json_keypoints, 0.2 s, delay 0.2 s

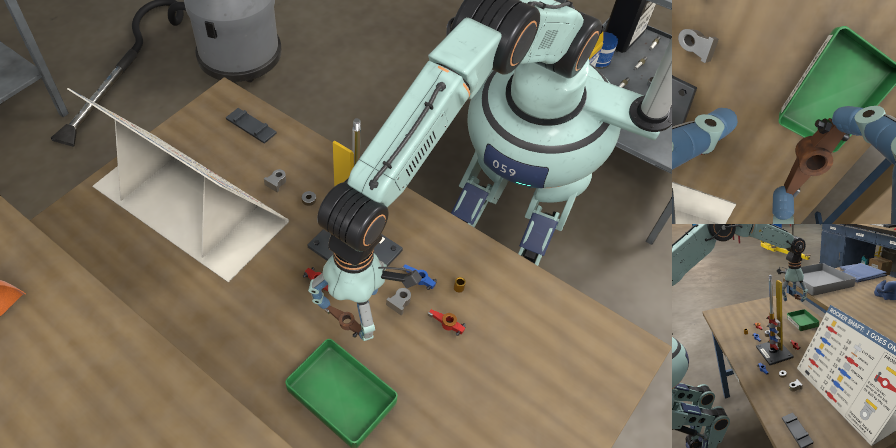R 599 -74 183, -1 0 -100, 99 -16 -1, 80, tips 0 -47 147, 42 24 147, -42 24 147. Base. Camera 1076 217 1171, -49 -33 -80, -53 85 -2
{"arm": {"points": [599.5, -73.7, 303.4, 549.3, -65.7, 183.7, 648.0, -81.4, 183.0], "thumb": [0.0, -47.0, 146.8], "index": [42.1, 23.9, 146.7], "middle": [-42.3, 23.7, 146.7]}, "base": [0.0, 0.0, 0.000]}

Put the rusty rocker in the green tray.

{"arm": {"points": [641.5, -49.1, 221.0, 600.0, -41.6, 100.8, 684.2, -55.7, 101.1], "thumb": [0.0, -47.0, 146.9], "index": [21.6, 19.9, 143.3], "middle": [-21.3, 19.7, 143.6]}, "base": [-0.2, 0.1, 0.000]}
